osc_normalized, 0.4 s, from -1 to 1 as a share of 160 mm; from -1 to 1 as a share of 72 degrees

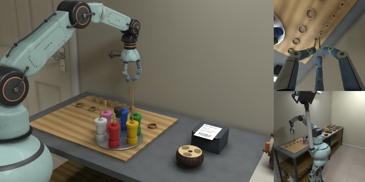R 647 -49 182, 0 0 -100, 99 10 0, 22, tips 0 -19 147, 16 10 147, -16 9 147. Base. Camera -617 -914 683, 79 51 -35, 55 -84 1

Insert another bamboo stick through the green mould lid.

[0.007, 0.002, -0.086, 0.000, 0.000, 0.000, 0.69, 0.000, 0.000, 0.000, 0.000, 0.000, 0.000, 0.000, 0.000, 0.000, 0.000, 0.000, 0.000]
